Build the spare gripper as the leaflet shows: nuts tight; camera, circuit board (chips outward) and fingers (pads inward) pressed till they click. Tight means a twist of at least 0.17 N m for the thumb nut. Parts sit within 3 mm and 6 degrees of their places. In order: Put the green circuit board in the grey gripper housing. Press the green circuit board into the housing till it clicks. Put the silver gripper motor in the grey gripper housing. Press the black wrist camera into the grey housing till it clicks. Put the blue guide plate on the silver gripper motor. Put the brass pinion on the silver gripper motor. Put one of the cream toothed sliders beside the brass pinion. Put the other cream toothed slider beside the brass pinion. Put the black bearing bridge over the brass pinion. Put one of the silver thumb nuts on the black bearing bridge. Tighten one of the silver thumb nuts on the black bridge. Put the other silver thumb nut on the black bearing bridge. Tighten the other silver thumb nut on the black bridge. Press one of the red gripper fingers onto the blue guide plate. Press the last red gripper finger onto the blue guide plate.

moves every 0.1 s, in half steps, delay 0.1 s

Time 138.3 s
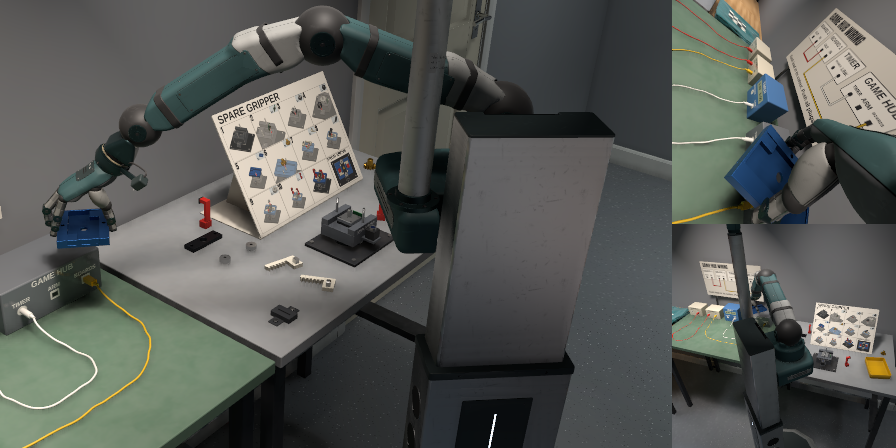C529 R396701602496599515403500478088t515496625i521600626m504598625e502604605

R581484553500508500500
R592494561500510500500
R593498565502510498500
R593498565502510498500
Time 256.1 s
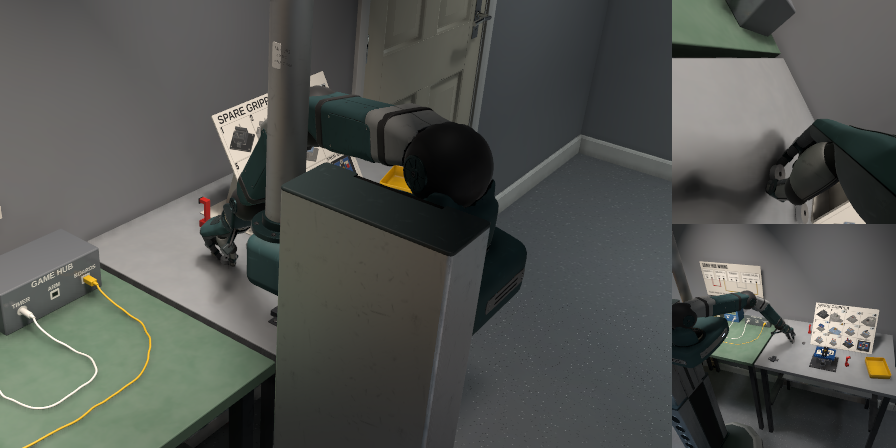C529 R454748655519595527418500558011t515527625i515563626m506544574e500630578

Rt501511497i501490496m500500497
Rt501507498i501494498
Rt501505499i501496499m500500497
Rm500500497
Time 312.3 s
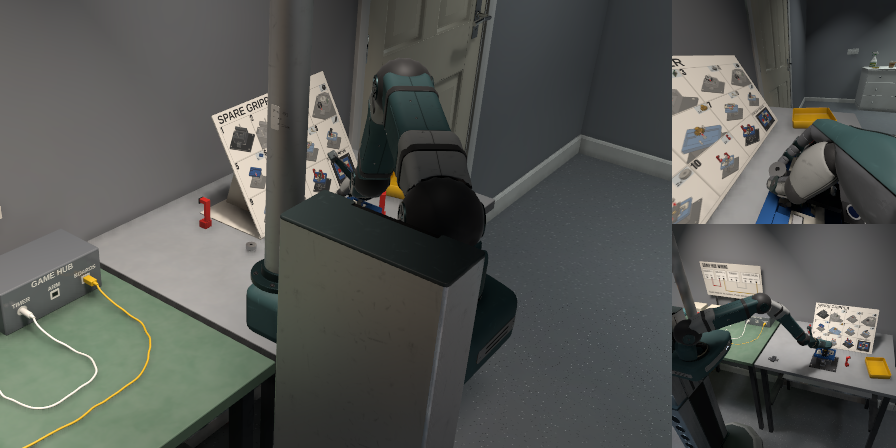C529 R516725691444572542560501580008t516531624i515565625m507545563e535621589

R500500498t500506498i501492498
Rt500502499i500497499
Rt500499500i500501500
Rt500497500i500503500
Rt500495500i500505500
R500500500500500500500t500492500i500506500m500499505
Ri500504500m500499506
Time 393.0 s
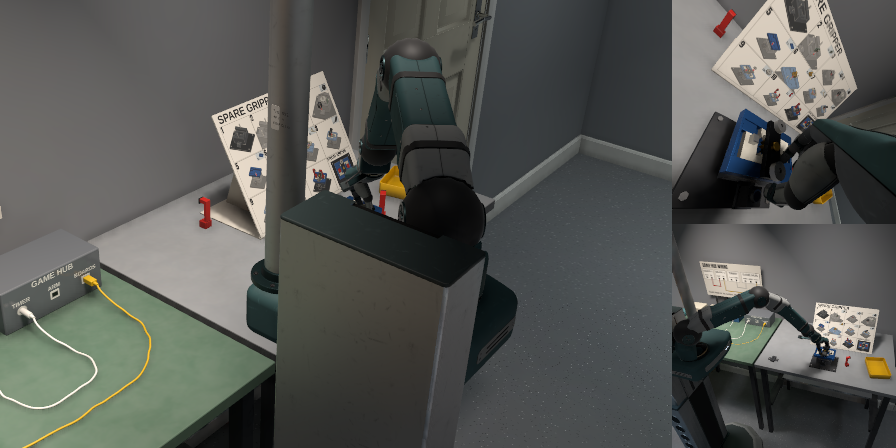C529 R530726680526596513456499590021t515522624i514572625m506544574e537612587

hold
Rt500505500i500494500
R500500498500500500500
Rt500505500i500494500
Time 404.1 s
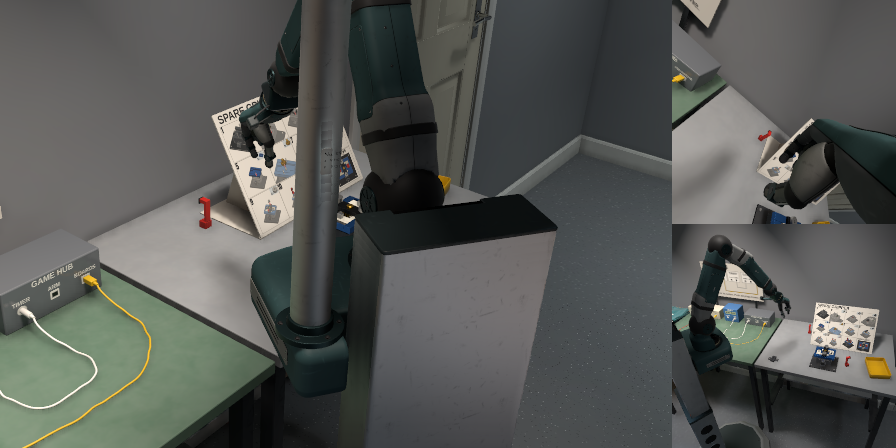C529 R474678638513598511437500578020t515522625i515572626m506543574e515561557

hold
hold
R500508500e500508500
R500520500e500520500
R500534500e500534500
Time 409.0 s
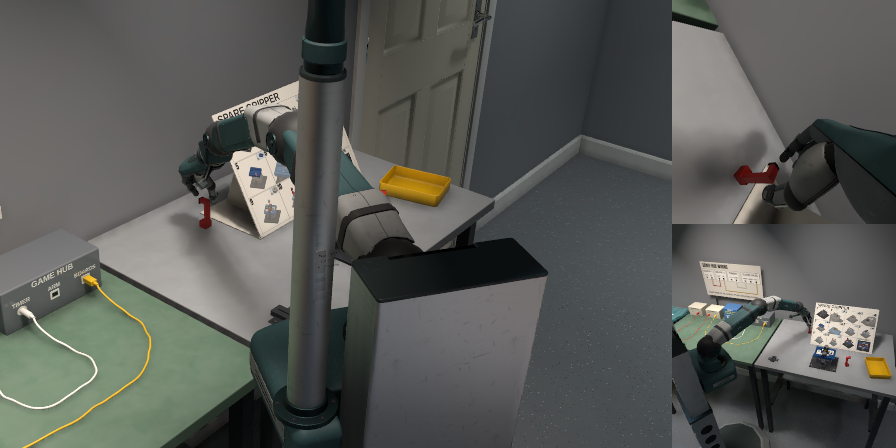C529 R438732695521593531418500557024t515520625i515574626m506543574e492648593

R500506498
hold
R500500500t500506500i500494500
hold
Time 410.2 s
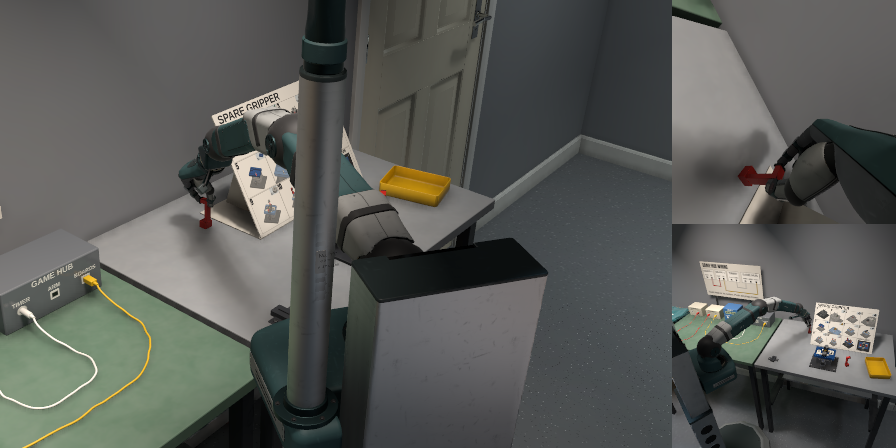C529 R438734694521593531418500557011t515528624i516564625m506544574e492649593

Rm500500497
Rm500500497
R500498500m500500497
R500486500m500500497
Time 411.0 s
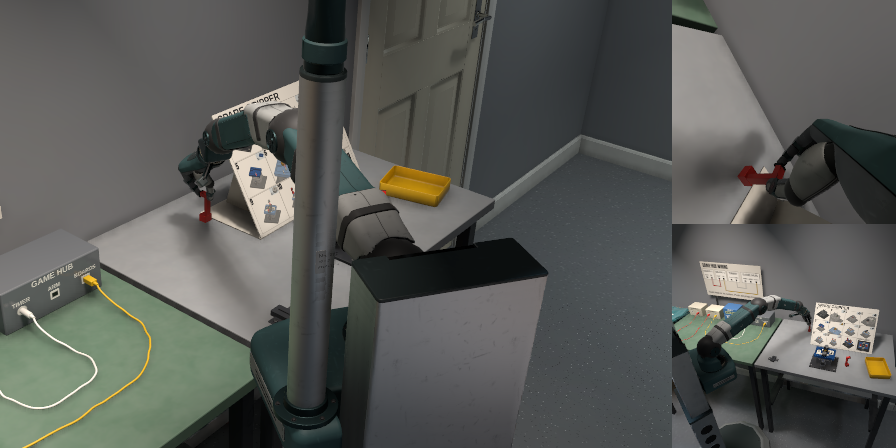C529 R438729695521593531418499557010t515529624i516563625m506544567e492647593

R500492500
Rm500501498
hold
hold
R510482489
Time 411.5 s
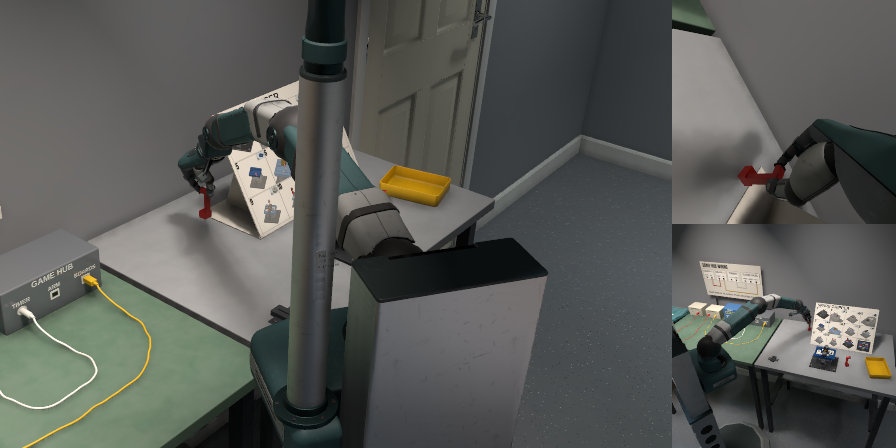C529 R438727694521593531418500557010t515529624i516563625m506545564e492645592

R522466475
R540468453
R552486439
R559498432500502498500
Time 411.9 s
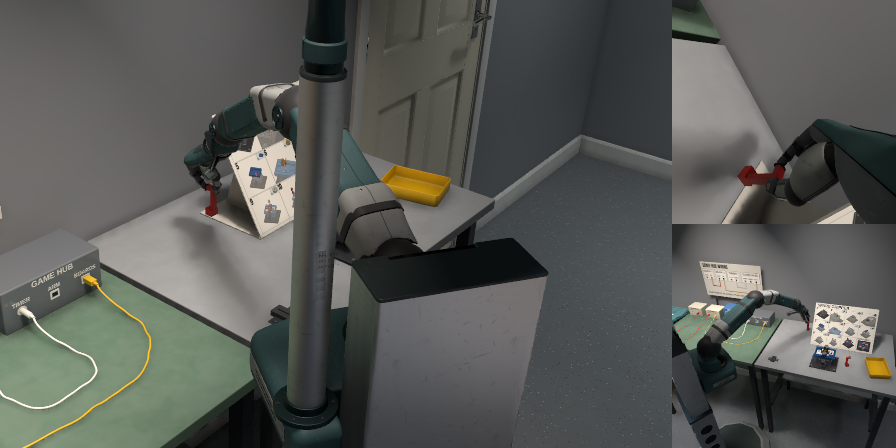C529 R443722688521592532418499557010t515529624i516563625m506545564e495635589

R561500432
R561502430500502500500
R559502430500502500500
R559504432500502498500
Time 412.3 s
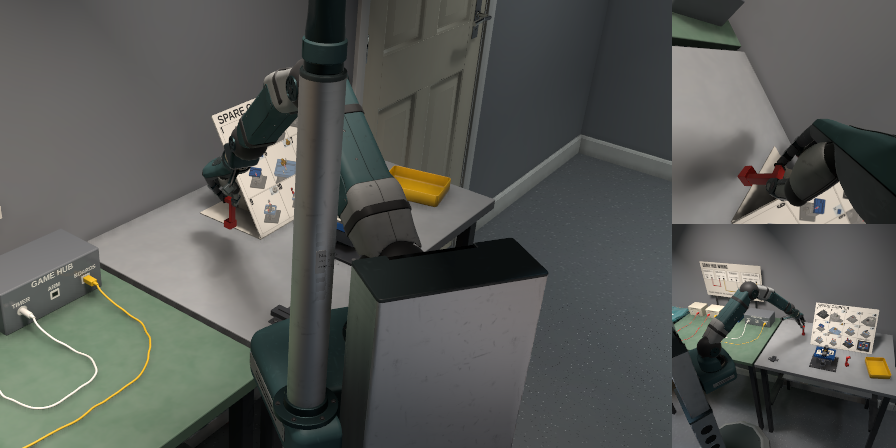C529 R455722673522592533419499558010t515529624i516563625m506545564e500619582

R561506432498504498500
R561508432
R561510432500504498500
R559510434
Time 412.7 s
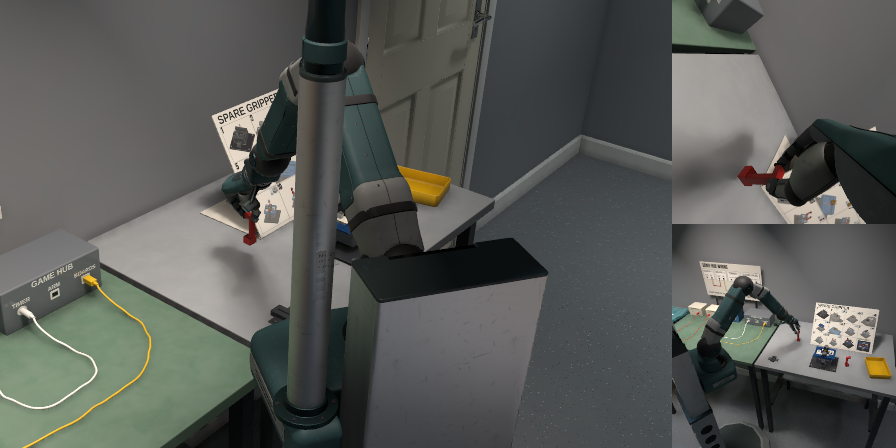C529 R468723659523592532420499560010t515529624i516563625m506545564e506609575

R559512434500504498500
R556514438500504500500
R551518445500504500500
R534526465
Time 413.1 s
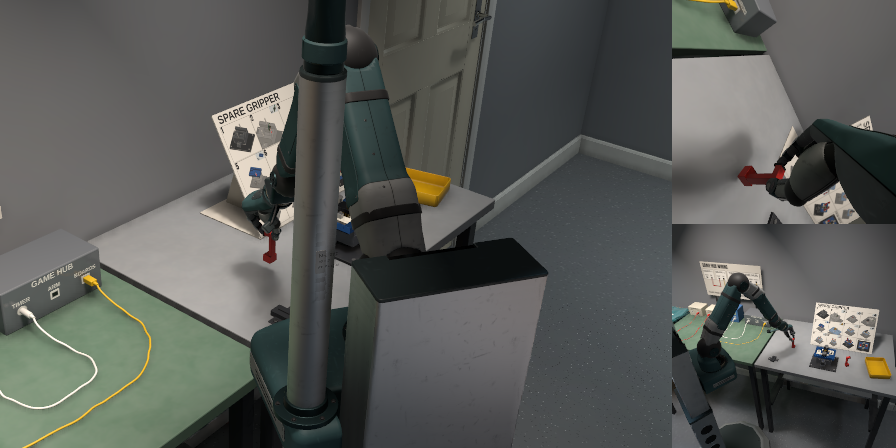C529 R479726645524591533421498562010t515529624i516563625m506545564e510603570

R519532483
R507524495
R502510500498500500500
hold
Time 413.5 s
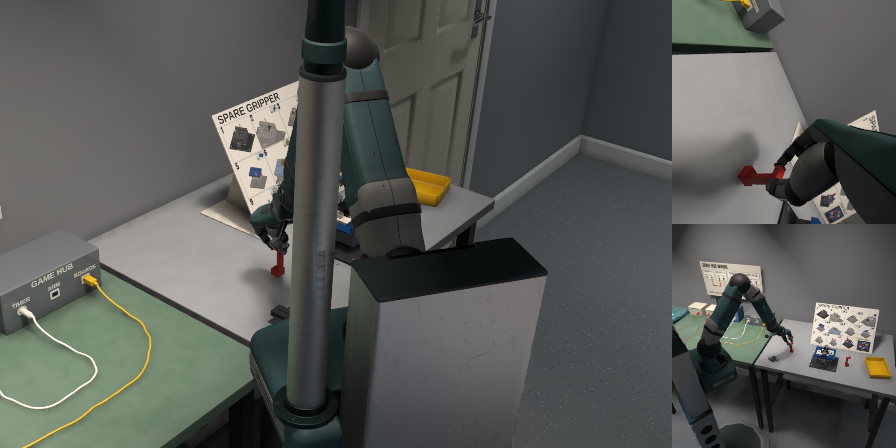C529 R483731642525591532422499563010t515529624i516563625m506545564e511604571

R502500500
hold
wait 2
R500504500
R500510500
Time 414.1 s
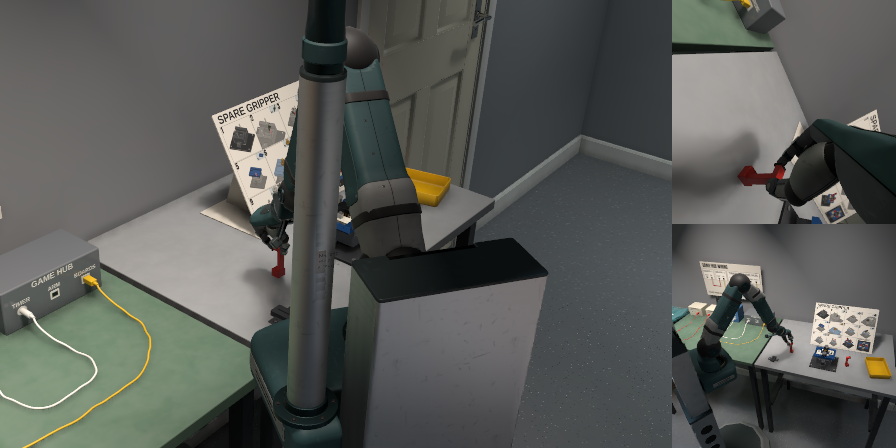C529 R483731642525591532422500563010t515529624i516563625m506545564e511604571

R500512500t502513497m500500499
R500510500
R500506500
hold
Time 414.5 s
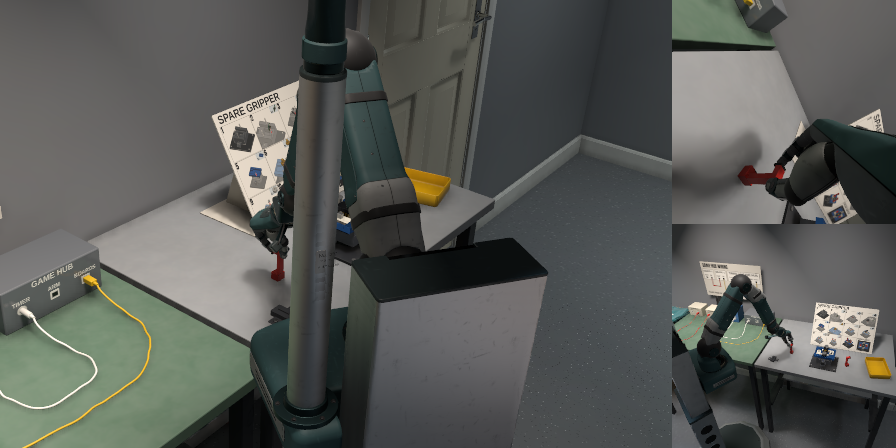C529 R483733642525591532422500563010t516529624i516563625m506545563e510605573

hold
R502500502493512507500
R501498504485524516500t501511497i501490497
R501500506481530519500t501510497i501491497
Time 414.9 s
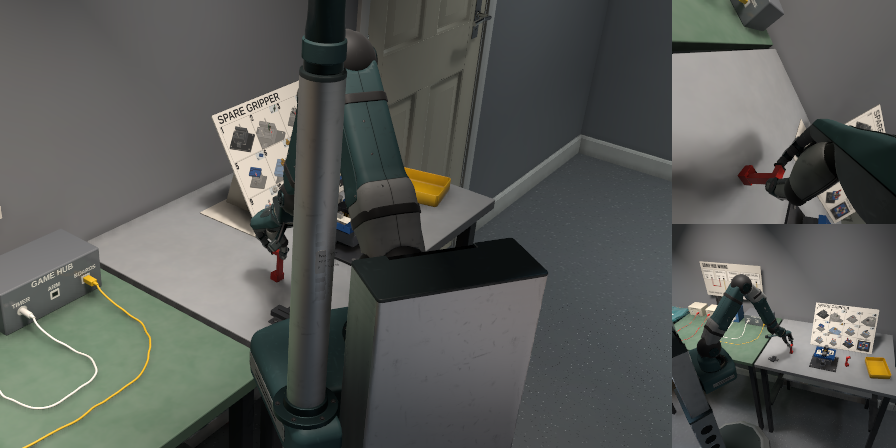C529 R483734642524593527426499567010t516529624i516563625m506545563e510605573

R503500505481530519500t501509498i501491498
R503500505483532520500i501491498
R503500505485532520500t501508498i501491498
R504502503487532520500
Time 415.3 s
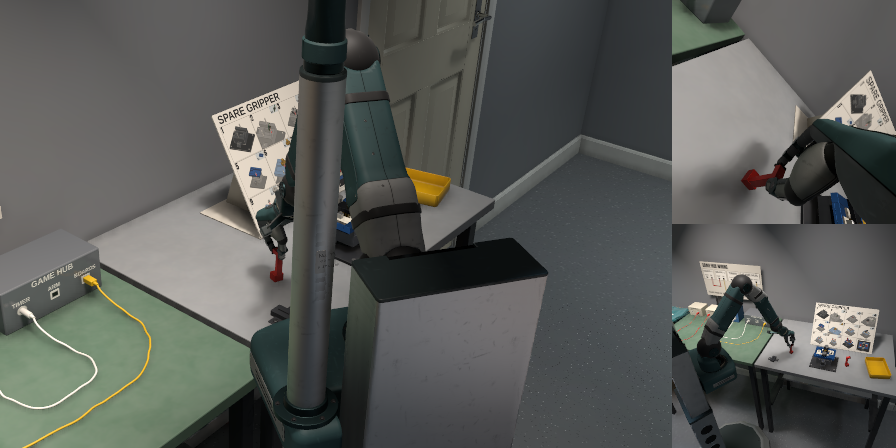C529 R483734642514598511443499582011t516529624i515564626m506545563e511605573

R504502503489532521500
R504502503491532521500
R506502503491532521500i501492498
R506502503493532521500
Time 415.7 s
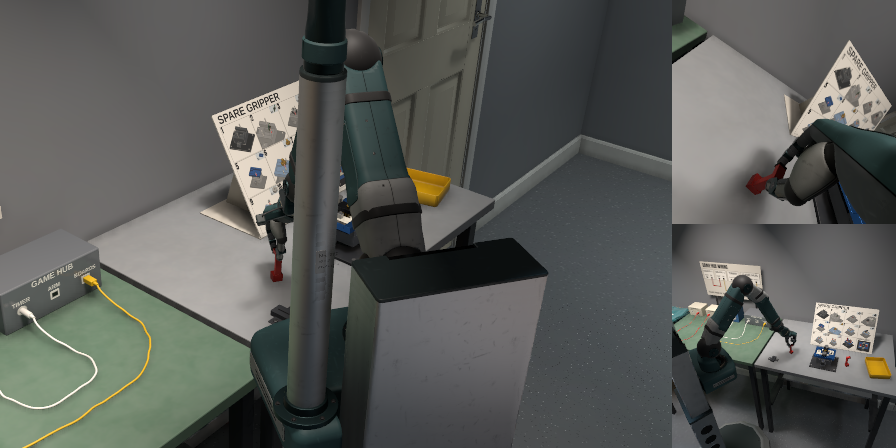C529 R483734643501600501464499593011t516529624i515564626m506545563e512606574

R506502501494532523500
R504502501494532523500t501507499
R504502501496532524500
R506502501498532524500
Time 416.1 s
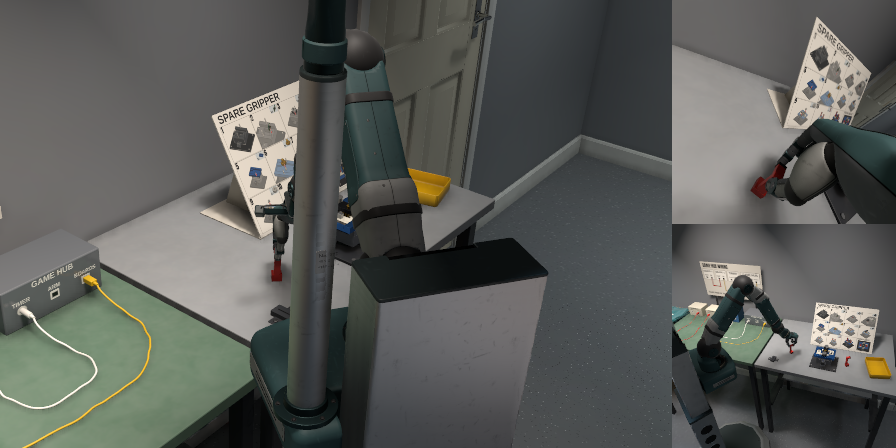C529 R483734643485599498486500599011t516528624i515564626m506545563e513606575

R506502499498532524500
R506504499500530524500
R504504499502530527500
R505504497504528527500
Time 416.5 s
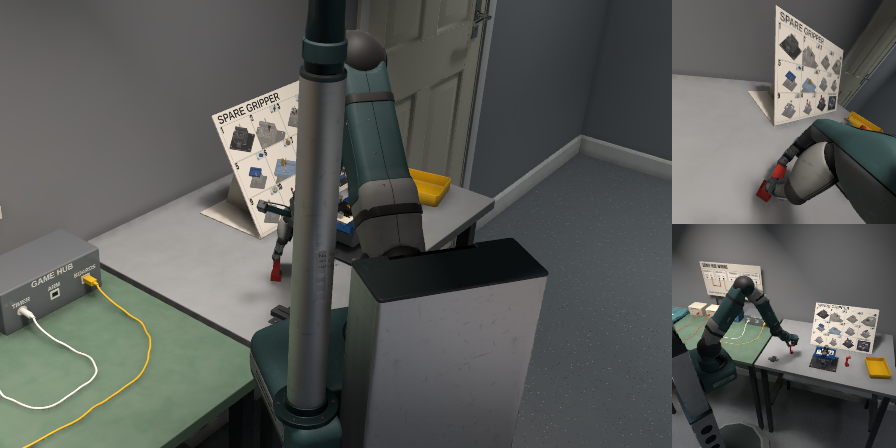C529 R484734643467594503509500600011t516528625i515564625m506545563e514606575

R505504497506528527500
R505504497506526527500
R505504497508524528500
R505506497510524530500
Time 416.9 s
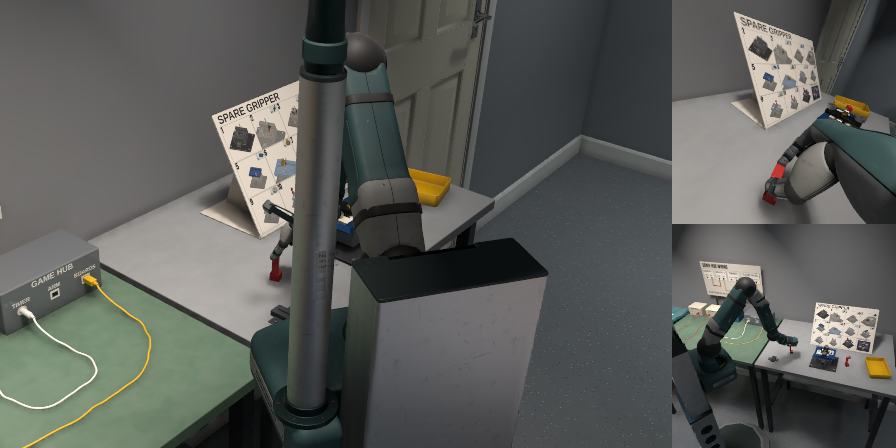C529 R484734643451586514528500596011t516528625i515564625m506545563e514608577

R505504497510522528500t500506498i501494498
R502502498507512517500t500502500i500498500
R500498500503504507500t500499500i500501500
Rt500497500i500503500
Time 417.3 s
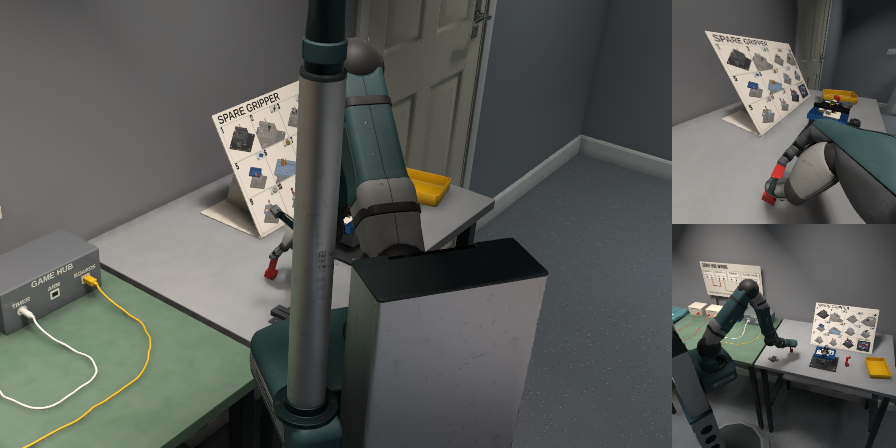C529 R484734643440576525540500592012t516528625i515564626m506545563e514611580

R500498500t500495500i500505500
Rt500491500i500510500m500499505
Rt499493500i500508500m500499506
Rt499496500m500500506
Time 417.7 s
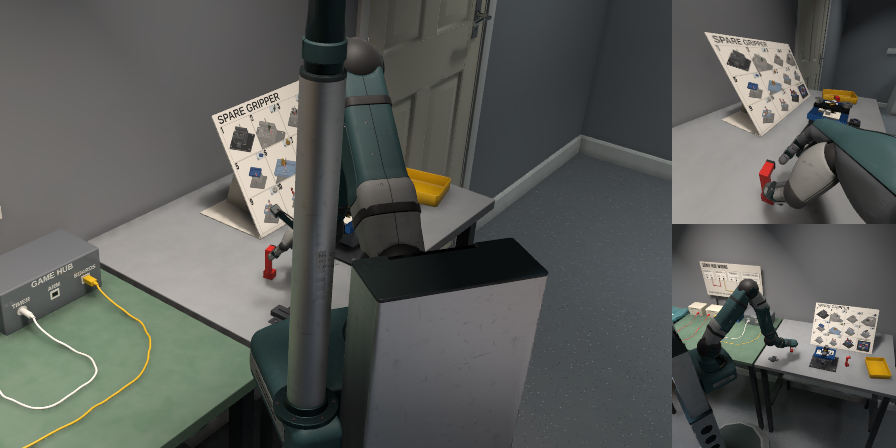C529 R484734643440576525540501592022t516521625i515572626m506544565e514611580

Ri500501500m500500506
Rm500500506
hold
hold
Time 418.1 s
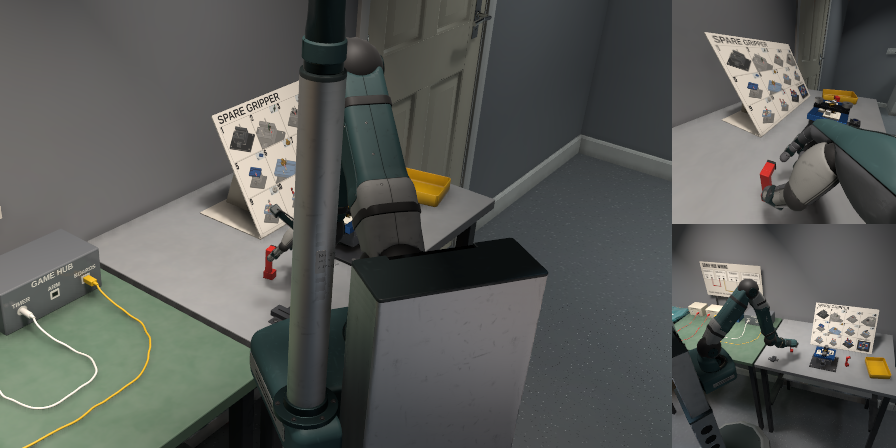C529 R484734643440576525540501592025t515519625i515575626m506544573e514611580

hold
hold
hold
hold
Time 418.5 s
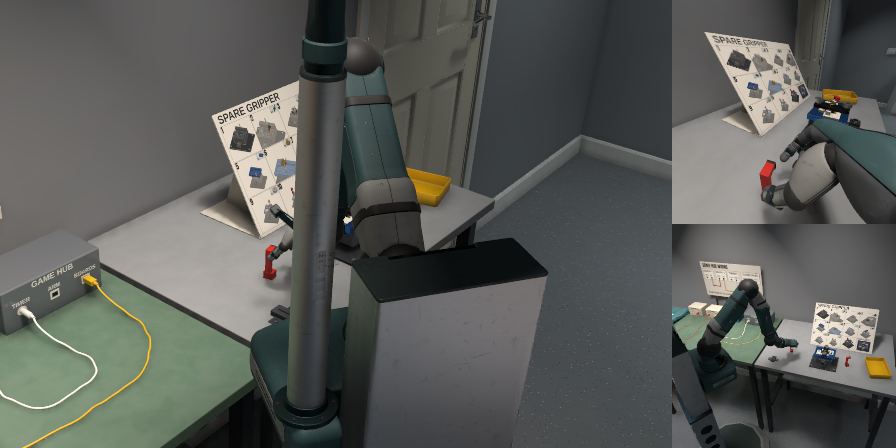C529 R484734643440576525540500592026t515519625i515575626m506544574e514611580

hold
R491500503501500504500
R485502506503502507500
R483502505503502507500
R485502506503500507500
R490500502
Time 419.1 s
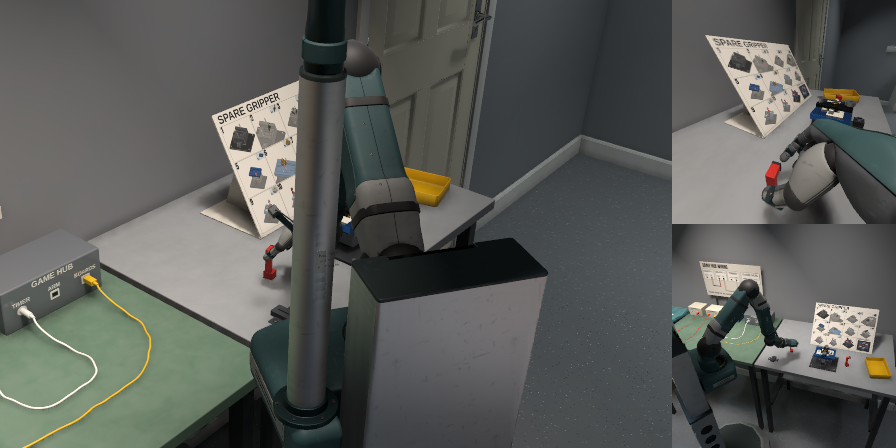C529 R482734644438574527540501592025t515519625i515575626m506544574e512612581

R496500501502500502500
hold
Rt500506500i500494500
hold
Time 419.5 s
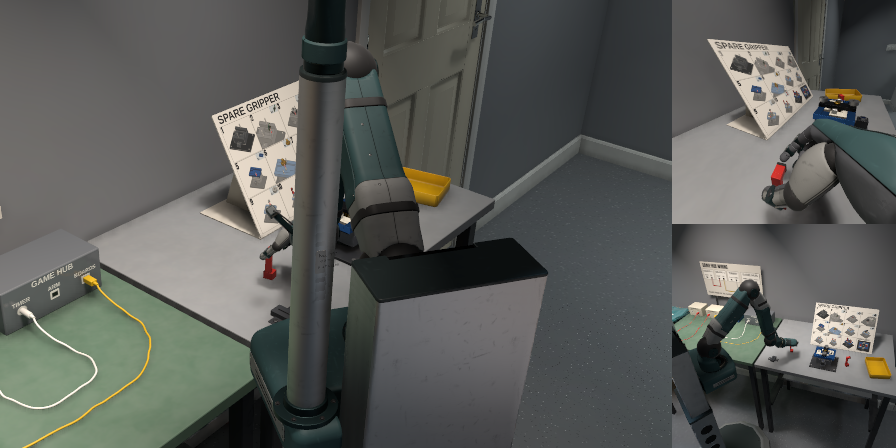C529 R480734644437572528540500591025t515519625i515575626m506544574e512613581

Rt500506500i500494500
Rt500505500i500494500
Rt500505500i500494500
Rt500505500i500494500
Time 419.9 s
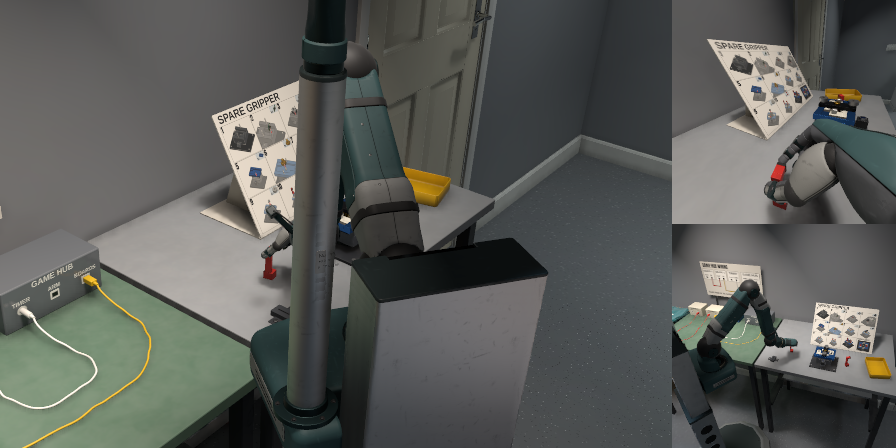C529 R481734644436572528540500591015t515525625i515568626m506544574e512613581

Rt500505500i501493500
Rt500504499i501495499
Rt500509497i501490497m500500498
Rt501514496i502486495m500500497
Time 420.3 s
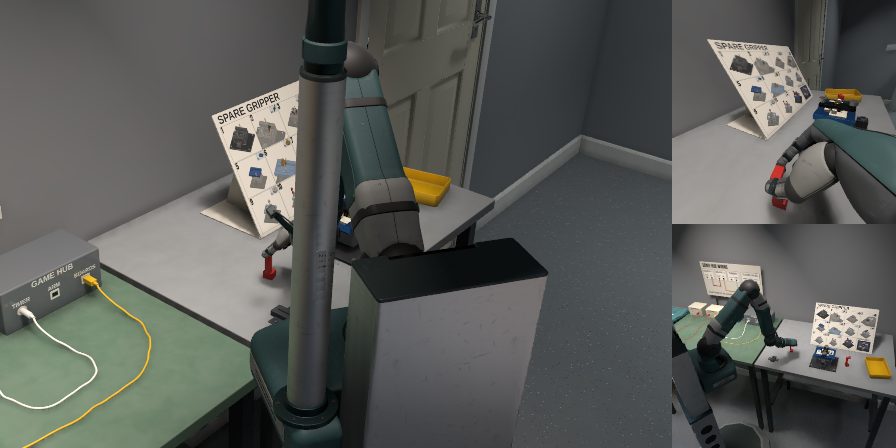C529 R481734644436572528540500591011t515528625i515564627m506544574e512613581

Rt501514496
Rt501516496i502486496m500500497
R500498500m500500497
R500486500t501515496m500500497
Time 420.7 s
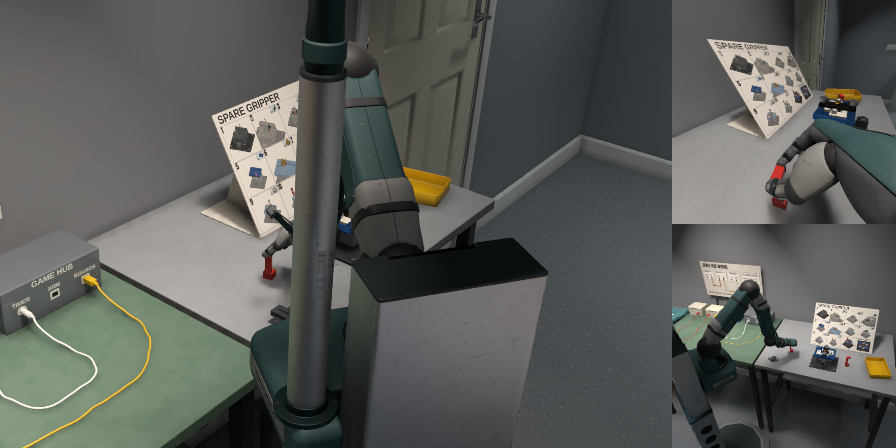C529 R481734644436572528540500591010t515528625i515563626m506544571e512613581

R500476500
R500468498m500500497
R500470498
R500480500
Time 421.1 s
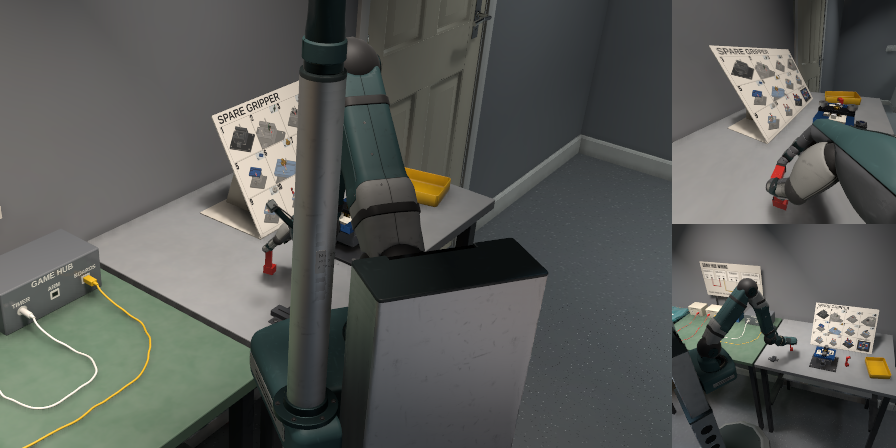C529 R481730644436572528540500591010t515529625i515563626m507544568e513610579

Rm500500497
hold
hold
Rt502514496m500501498
hold
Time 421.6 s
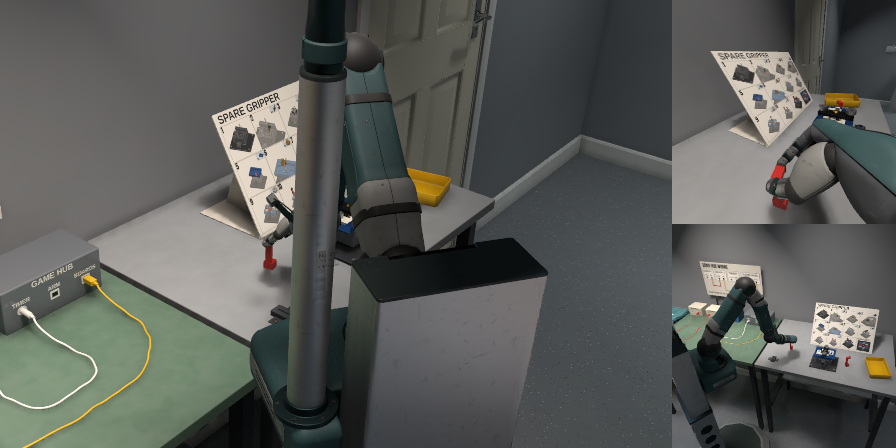C529 R481727644436572528540500591010t515529625i515563626m507544564e513608577

hold
R491478491500498500500
R479458477500494500500
R457452453500488500500
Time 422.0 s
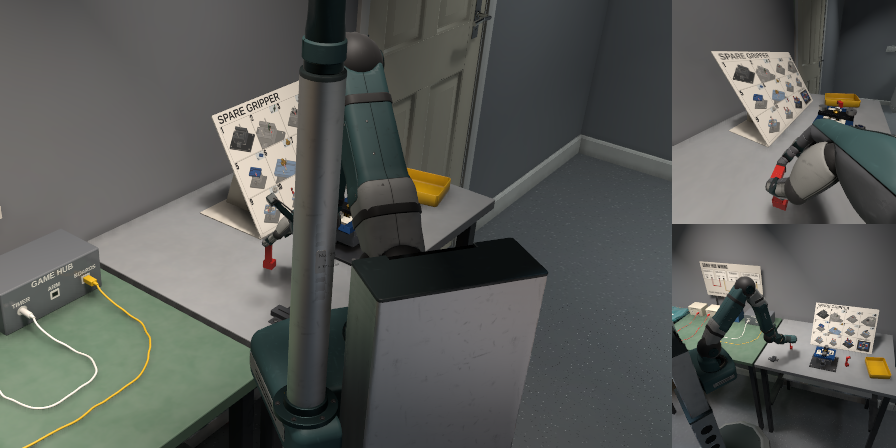C529 R480727644436572528540500591010t515529625i515563626m507545563e513606575

R439462434500482500500
R441474438500482500500
R449480448500484500500
R456484455498486500500
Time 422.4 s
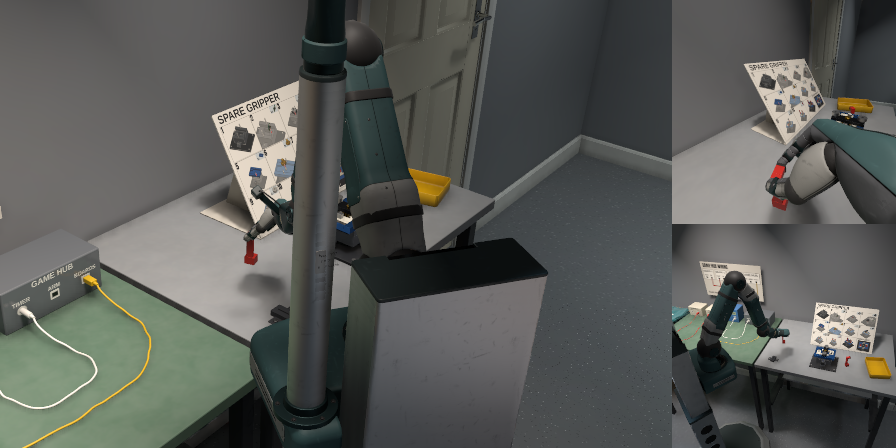C529 R470718632434572521530500595010t515529625i515563626m507545563e511599565

R458484457498486500500
R456484457500486500500
R456486457500486500500
R458486459500488502500
